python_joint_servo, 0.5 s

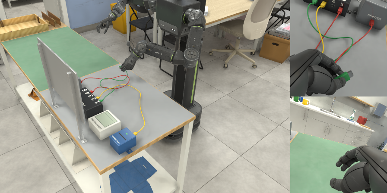R joints 68 87 -73 136 36 -59 96, 482 -301 183, 36 25 -90, 88 -42 24, 27, tips 13 33 104, 18 73 105, 3 73 106, -9 32 49, -18 32 45. L joints 54 38 -59 104 52 -67 112, 562 58 90, 4 -78 -63, -74 -44 50, 2, tips 15 -41 102, 17 -57 107, 2 -55 108, -8 -32 49, -18 -32 46. Torso joints 676. Base. Camera 1330 1279 912, -49 -63 -60, -79 61 1
right.servo_j([1.194, 1.518, -1.272, 2.376, 0.632, -1.026, 1.671])
right.gripper.move(0.027)
right.move_thumb(0.013, 0.033, 0.104)
right.move_index(0.018, 0.073, 0.105)
right.move_middle(0.003, 0.073, 0.106)
right.move_ring(-0.009, 0.032, 0.049)
right.move_little(-0.018, 0.032, 0.045)
left.servo_j([0.935, 0.663, -1.031, 1.807, 0.907, -1.169, 1.952])
left.gripper.move(0.002)
left.move_thumb(0.015, -0.041, 0.102)
left.move_index(0.017, -0.057, 0.107)
left.move_middle(0.002, -0.055, 0.108)
left.move_ring(-0.008, -0.032, 0.049)
left.move_little(-0.018, -0.032, 0.046)
torso.move(0.676)
base.move(0.000, 0.000, 0.000)

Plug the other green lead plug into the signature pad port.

right.servo_j([1.193, 1.517, -1.273, 2.376, 0.631, -1.027, 1.671])
right.move_thumb(0.013, 0.034, 0.104)
right.move_index(0.018, 0.073, 0.106)
right.move_ring(-0.008, 0.032, 0.049)
right.move_little(-0.017, 0.032, 0.045)
left.servo_j([0.855, 0.823, -0.903, 1.770, 1.137, -1.139, 2.037])
left.gripper.move(0.000)
left.move_thumb(0.014, -0.052, 0.096)
left.move_index(0.017, -0.047, 0.105)
left.move_middle(0.003, -0.047, 0.105)
left.move_ring(-0.009, -0.032, 0.050)
left.move_little(-0.017, -0.032, 0.046)
